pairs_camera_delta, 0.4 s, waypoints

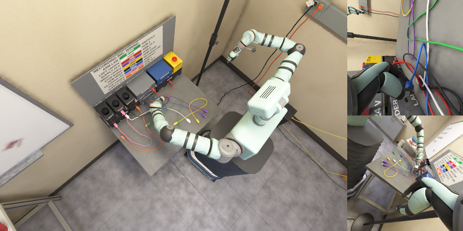R 409 -394 1309, -6 35 94, -84 49 -23, 13, tips 12 21 105, 13 57 105, 5 36 62. L -120 -120 1379, -44 -12 89, -72 63 -28, 5, tips 13 -26 104, 14 -50 106, 5 -38 52. Base. Camera 1304, 6 -34 -94

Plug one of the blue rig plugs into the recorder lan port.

R: position x=+0 y=+0 z=+0 grip=-1 thumb thumb_x=+0 thumb_y=+1 thumb_z=+0 index index_x=+0 index_y=+1 index_z=+0 middle middle_x=+0 middle_y=+0 middle_z=+0 | L: position x=-3 y=-1 z=+4 rotation rx=+0.1 ry=-0.2 rz=-0.2 grip=-5 thumb thumb_x=+2 thumb_y=-17 thumb_z=-6 index index_x=+2 index_y=+18 index_z=-7 middle middle_x=+0 middle_y=+0 middle_z=+0 | base forward=+0 left=+0 turn_left=+0.0
